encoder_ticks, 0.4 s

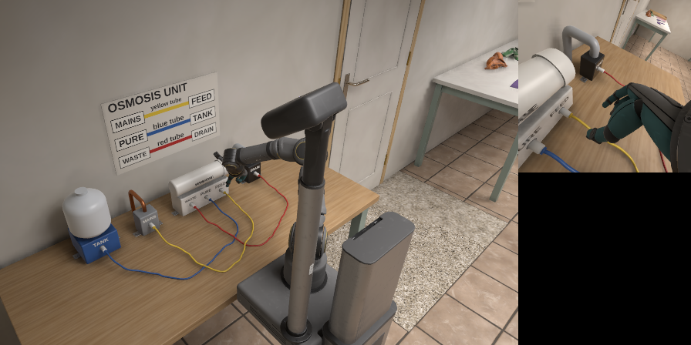R joints 54 41 64 102 102 -62 -40, 552 -104 125, 38 18 -91, 1 -98 -20, 31, tips 13 9 104, 13 69 105, 6 36 62. Torso joints 557. Base. Camera -494 697 1074, 62 -55 -56, -66 -75 2
2662,2518,2772,3206,3208,1340,1592,31,13,9,104,13,69,105,6,36,62,557,0,0,2048

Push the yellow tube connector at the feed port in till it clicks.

3017,2311,3052,3409,3374,1403,1527,31,13,9,104,13,70,105,6,36,62,557,0,0,2048
